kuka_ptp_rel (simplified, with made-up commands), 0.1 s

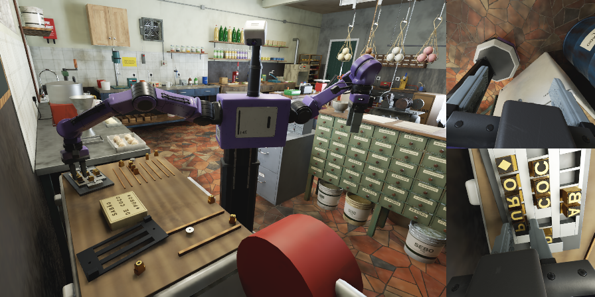R joints 130 52 -75 66 64 -73 63, 151 -794 66, 0 0 -100, -58 82 0, 27. L joints 170 56 36 112 -10 -118 138, 400 289 338, 1 0 -100, 87 -50 1, 94. Torso joints 754. Base. Camera 1166 -363 562, -92 18 -36, 18 98 3

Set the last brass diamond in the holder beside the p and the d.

R: PTP_REL {A1 2.54, A2 -1.93, A3 -3.05, A4 4.42, A5 0.28, A6 0.67, A7 -4.79}
R: GRIP(40.2)
L: PTP_REL {A1 0.05, A2 -0.01, A3 0.00, A4 0.04, A5 0.03, A6 -0.01, A7 0.04}
